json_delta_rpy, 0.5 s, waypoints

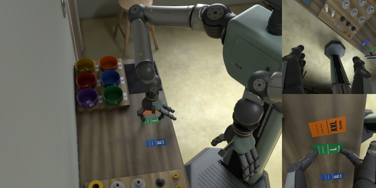R 354 -297 840, 0 1 -100, -82 57 1, 58, tips 0 -39 145, 23 103 129, 0 37 147, -23 103 129. L 448 186 1183, 0 0 -100, 0 -100 0, 126, tips 0 76 145, 23 -74 147, 0 -74 147, -23 -74 147. Base. Camera 1073 473 2172, -43 -51 -74, -76 65 0

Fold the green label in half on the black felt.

{"right": {"position": {"x": 0.4, "y": 0.1, "z": -2.8}, "thumb": {"thumb_x": 0.0, "thumb_y": -0.1, "thumb_z": 0.0}, "index": {"index_x": 0.0, "index_y": -0.4, "index_z": -0.5}, "middle": {"middle_x": 0.0, "middle_y": 0.3, "middle_z": 0.0}, "ring": {"ring_x": 0.0, "ring_y": 0.5, "ring_z": 0.4}}, "left": {"position": {"x": 0.2, "y": 0.3, "z": -0.1}, "rotation": {"roll": -0.1, "pitch": 0.0, "yaw": 0.0}}, "base": {"forward": 0.1, "left": 0.1, "turn_left": 0.0}}
